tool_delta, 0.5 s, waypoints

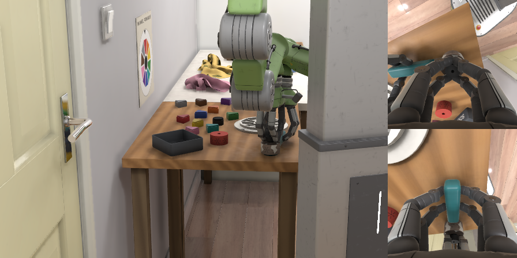R 251 571 1888, -7 98 -20, 94 0 -34, 20, tips 18 -18 146, 18 19 146, -18 19 146, -18 -18 145. L 212 539 1778, 0 100 0, -51 0 -86, 0, tips 19 5 147, 18 -5 147, -18 -6 147, -18 6 147. Base. Camera 591, 0 28 96, 100 2 0

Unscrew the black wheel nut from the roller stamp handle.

R500500500500500500485t500534480i500454470m500454469r500545468 L500501499500500371501t499491496i500514493m500515493r500486494 B500500500
